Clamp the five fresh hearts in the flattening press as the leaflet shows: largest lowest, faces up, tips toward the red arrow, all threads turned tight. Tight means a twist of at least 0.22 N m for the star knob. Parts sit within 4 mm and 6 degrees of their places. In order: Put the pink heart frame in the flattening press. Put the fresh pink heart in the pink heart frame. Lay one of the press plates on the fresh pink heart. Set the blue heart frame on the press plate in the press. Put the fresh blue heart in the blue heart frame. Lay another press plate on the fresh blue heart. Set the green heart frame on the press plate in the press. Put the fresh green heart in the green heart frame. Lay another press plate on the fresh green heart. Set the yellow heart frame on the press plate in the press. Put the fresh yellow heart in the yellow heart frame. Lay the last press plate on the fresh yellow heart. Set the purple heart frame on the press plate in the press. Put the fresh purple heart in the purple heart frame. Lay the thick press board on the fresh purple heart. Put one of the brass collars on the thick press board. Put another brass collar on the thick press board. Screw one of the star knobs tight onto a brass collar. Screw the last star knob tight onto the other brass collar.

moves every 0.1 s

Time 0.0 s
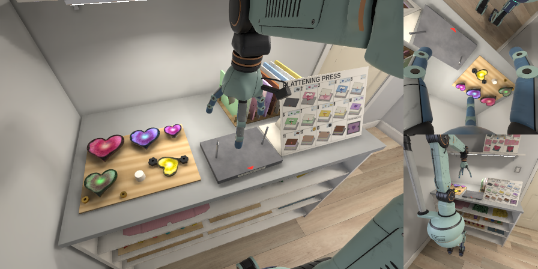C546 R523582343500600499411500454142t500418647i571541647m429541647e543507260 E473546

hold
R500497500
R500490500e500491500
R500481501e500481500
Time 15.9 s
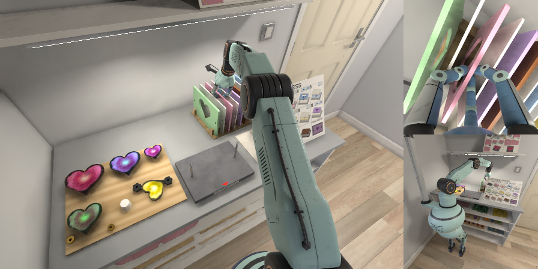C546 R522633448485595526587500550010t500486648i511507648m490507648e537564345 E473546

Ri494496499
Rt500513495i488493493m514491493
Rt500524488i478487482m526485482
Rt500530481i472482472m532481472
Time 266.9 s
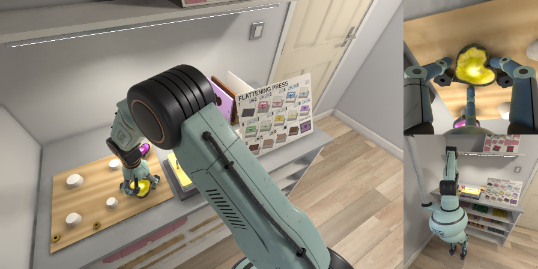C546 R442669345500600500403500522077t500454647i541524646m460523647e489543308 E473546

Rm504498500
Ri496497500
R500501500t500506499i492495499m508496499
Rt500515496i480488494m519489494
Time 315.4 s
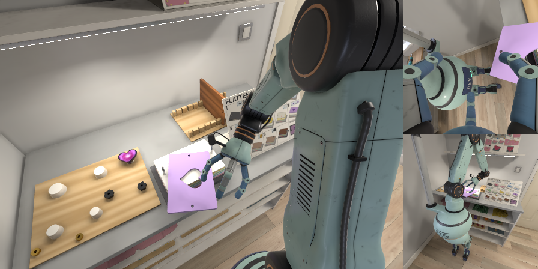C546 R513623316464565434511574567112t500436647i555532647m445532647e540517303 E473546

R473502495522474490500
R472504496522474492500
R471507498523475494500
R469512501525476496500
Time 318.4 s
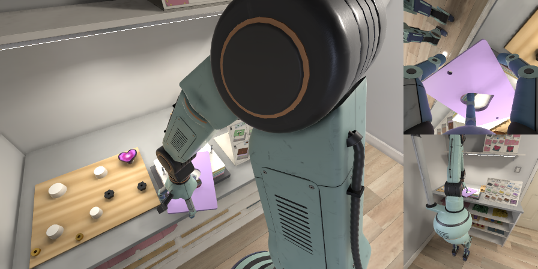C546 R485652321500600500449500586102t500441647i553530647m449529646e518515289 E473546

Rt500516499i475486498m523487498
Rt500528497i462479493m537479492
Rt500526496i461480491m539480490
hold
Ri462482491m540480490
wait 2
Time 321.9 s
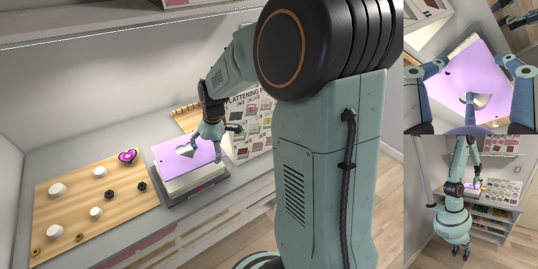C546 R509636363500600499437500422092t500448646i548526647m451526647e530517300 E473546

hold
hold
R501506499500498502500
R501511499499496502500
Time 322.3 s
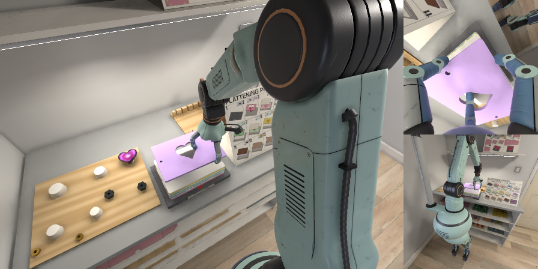C546 R509637363499600500438500421092t500448646i548526647m451526647e530517300 E473546

R501508499499497502500i460485490m540482489
R500503500
R500502500500499501500
R500503500
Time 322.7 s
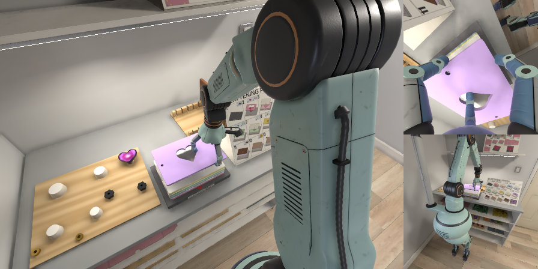C546 R509640363498600499441498419092t500448646i548526647m451526647e529518302 E473546

R500503500
R500504500
hold
hold
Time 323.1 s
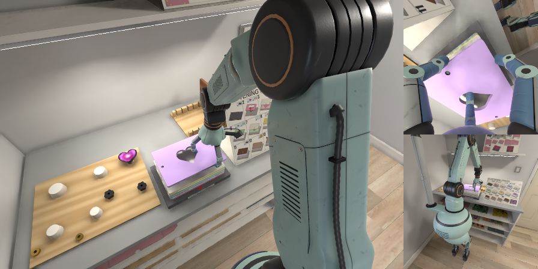C546 R509642363498600499441498419092t500448646i548526647m451526647e529519303 E473546

hold
R500508500
R500516500
R500517500500500500500
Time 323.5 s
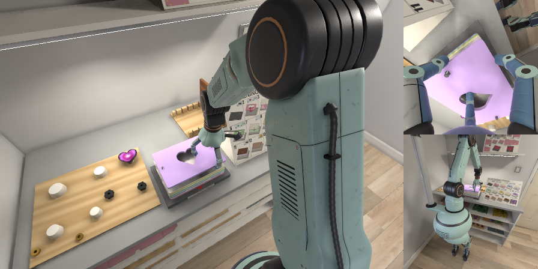C546 R509645363498600499441498419092t500448646i548526647m451526647e528520305 E473546

R500514500
R500510499m541483490
R500506499
R500503500
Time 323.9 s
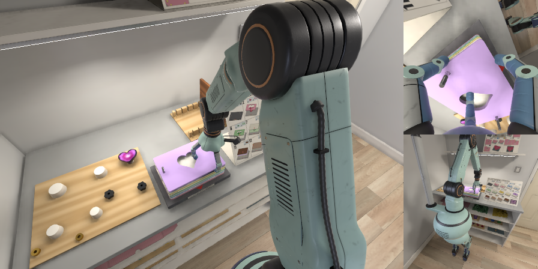C546 R509650363499600499441499419092t500448646i548526647m451527647e527522308 E473546

hold
R500499500
hold
R500499500500500500500t500517498i470487494m531486494
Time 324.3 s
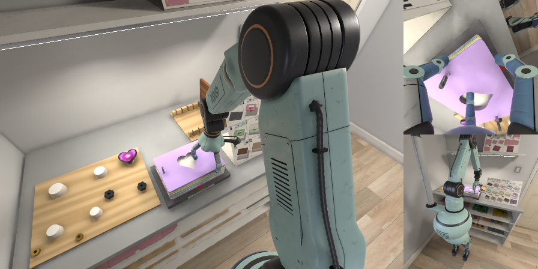C546 R509651363499600499441499419092t500448646i548526647m451527647e527523308 E473546

Rt500506500i489496500m511495500
Rt500499500i501501500m499501500
Rt500497500i502502500m497502500
Rt500495500i504502500m496502500
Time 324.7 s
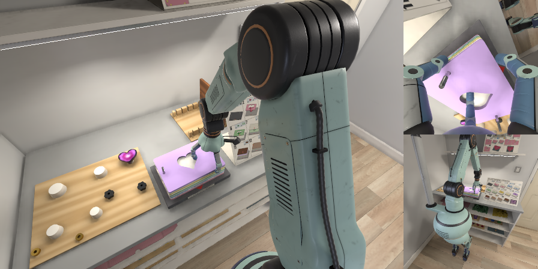C546 R509651363499600499441499419098t500446646i550528647m448528647e527523308 E473546

Rt500491500i505503500m495504500
Rt500493500i503503500m497503500
Rt500496500i500501500m501501500
hold
R500499500t500501500
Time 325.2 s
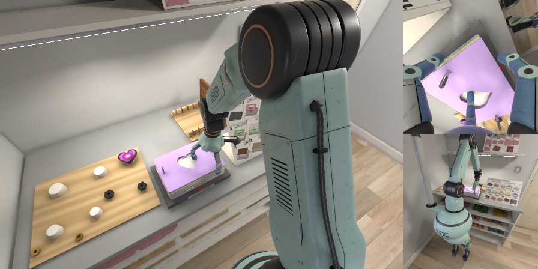C546 R509651363499600499441499419107t500439647i553530647m446531647e527523308 E473546

R500496500
R500485500
R500474500500501500500
R499467499500505500500
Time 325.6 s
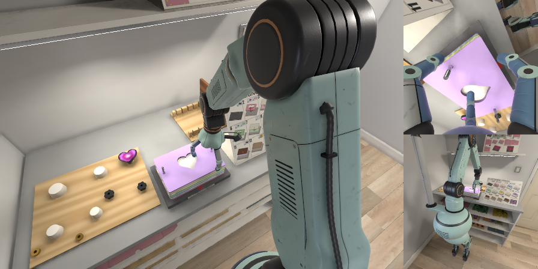C546 R509644363499600499441499419105t500439647i553530647m447531647e528520304 E473546

R498466499500512500500
R495474500499522500500
R493484500499530500500
R489490500499534500500
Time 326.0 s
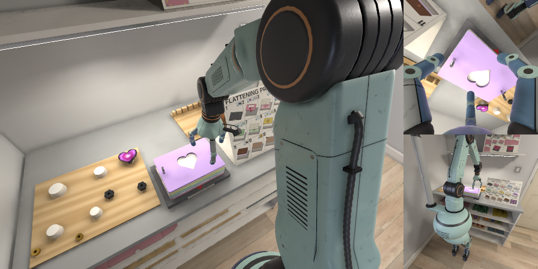C546 R507633362499600499419499442105t500440647i553530647m447531647e530516298 E473546

R484491500499534500500
R478493499499534500500
R473495499499534500500
R469496499499533500500
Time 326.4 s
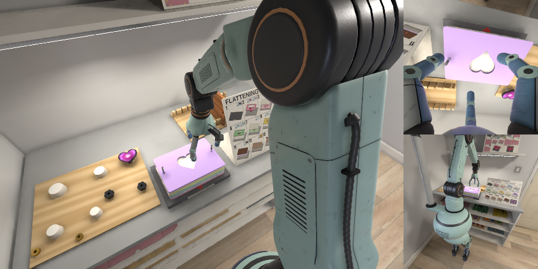C546 R500630362499600499401499484105t500440647i553530647m447531647e527517298 E473546

R467498498500532500500
R465499498500532500500
R463499498499533500500
R462499498499533500500
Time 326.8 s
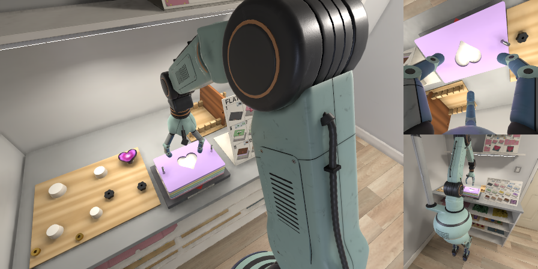C546 R483629361500600499408501539105t500440647i553530647m447531647e521519299 E473546

R461500498500533501500
R461501498500532501500
R460502498500533500500
R459505498500533500500
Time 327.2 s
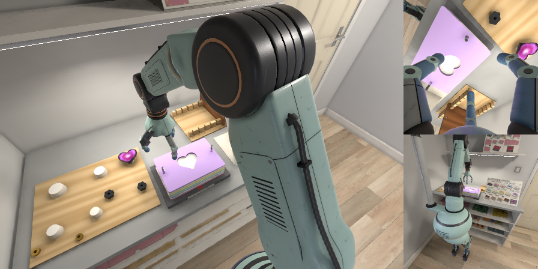C546 R465629360500600499438501579105t500439647i553530647m447531647e512524302 E473546

R458507498500533501500
R458509498500534501500
R457512498500534501500
R457517498500534501500
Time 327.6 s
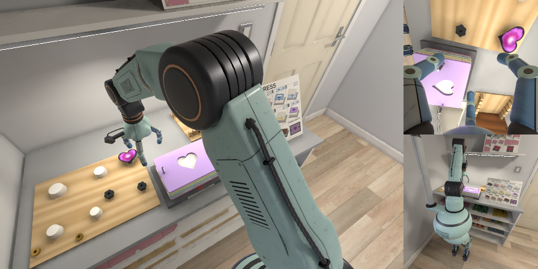C546 R446633360500600499486501599105t500439647i553530647m447531647e501532305 E473546

R458522498500534500500
R459527498500534500500
R461529498501533501500
R469525498501527501500
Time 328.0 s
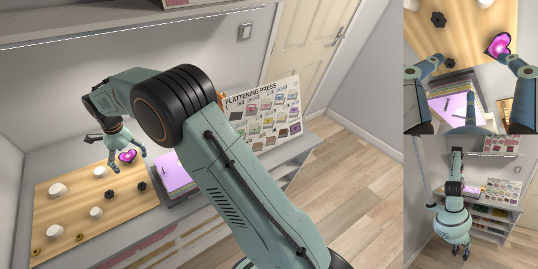C546 R428644359501600499536500593105t500440647i553530647m447531647e489545309 E473546

R478518499500519501500
R489509500500510501500
R497503500
hold
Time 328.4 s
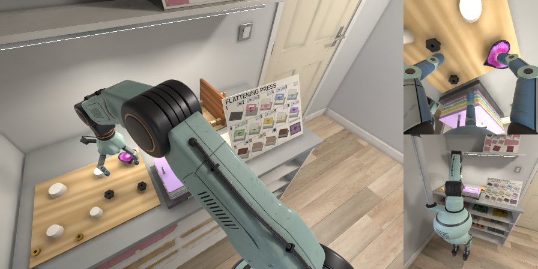C546 R422649358500600499553500585105t500440647i553530647m447531647e484550310 E473546

hold
B501500500
B509496500
B521491500
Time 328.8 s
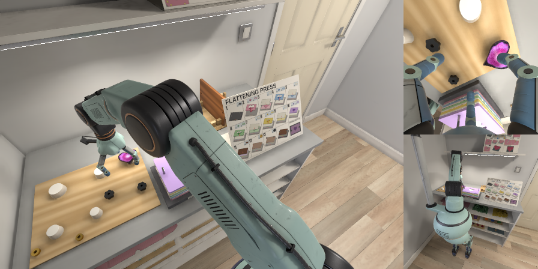C546 R422649359500600500553500585105t500440647i553530647m447531647e484550311 E473546

B531486500
B533485499
B524489499
hold
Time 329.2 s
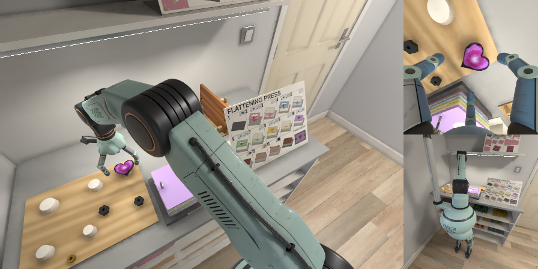C547 R422649358500600499553501585105t500440647i553530647m447531647e484550309 E473546

hold
hold
hold
hold
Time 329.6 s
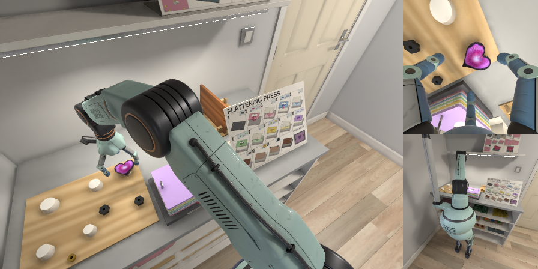C546 R422649358500600500553500585105t500440647i553530647m447531647e484550310 E473546

hold
hold
R500511501t500501500i499500500
R499522504t500511500i490495500m509495500
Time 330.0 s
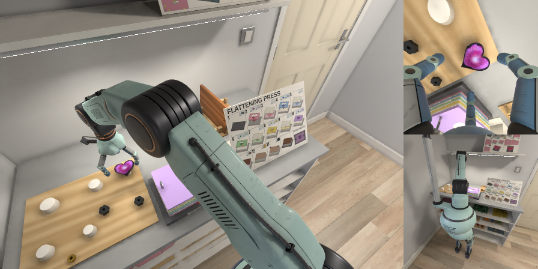C546 R422651359500600500553500585105t500440647i553530647m447531647e484551310 E473546

R499524505
R499521503t500509500i490494500m509495500
R500519501t500505500i490494500m510495500
R500516500t500503500i496498500m509495500
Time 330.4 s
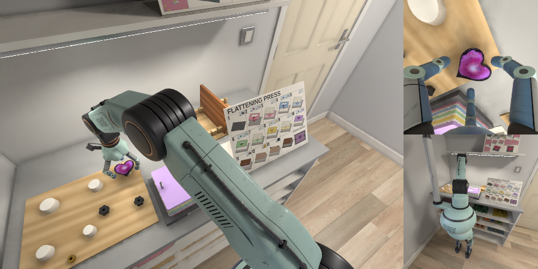C546 R422661360500600499553500585082t500451647i542524647m457525647e482557312 E473546

R500509500t500504500i496497500m504498500
R500503500t500504500i497498500m504498500
Rt500505500
Rt500501500m502499499
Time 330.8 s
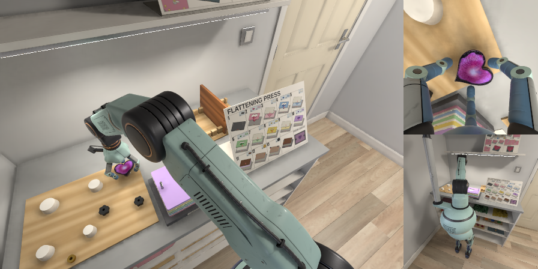C546 R422663360500600500553500585072t500455647i538521647m462522647e481558313 E473546

Rt500505499i493496498m507495498
Rt500505500i495497500m505497500
Ri495498500
Rt500504501i496498501m503498501
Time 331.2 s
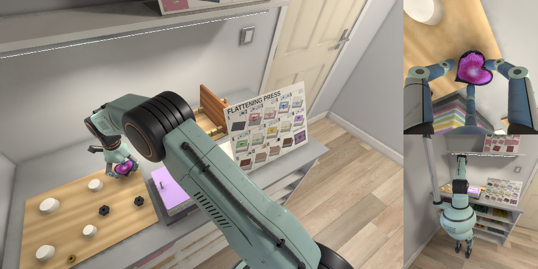C546 R422663360500600500553500585059t500461646i532518647m468519647e481558313 E473546

Rt500505500i496498500m504497500
Rt500505500i495497500m505497500
Rt500506500i499500500m501500500
Rt500502499i497498499m504499499
Rt500505498i492495497m508496497
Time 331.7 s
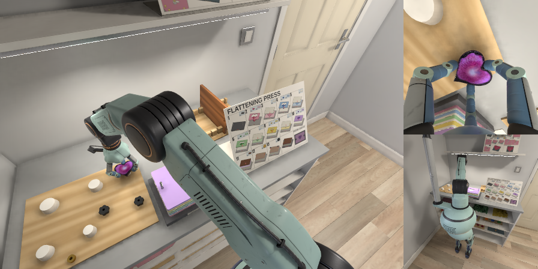C546 R422663360500600500553500585054t500465647i530518647m469517647e481558313 E473546

Rt500506498i489493496m511494496
R500498500i490494497m509494497
R500490500i490495497
R502481500501501500500m509496498
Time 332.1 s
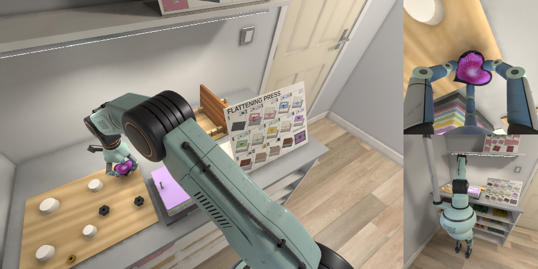C546 R422662360500600500553500585052t500465646i529516646m471516646e482557312 E473546

R509476499
R518476496
R531472493
R542469491
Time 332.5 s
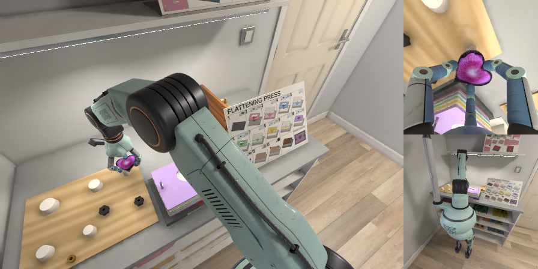C546 R428652359500600501553500585052t500465646i529517646m471516646e489545309 E473546

R549470489
R553474489500499499500
R555480488
R557487487499499499500
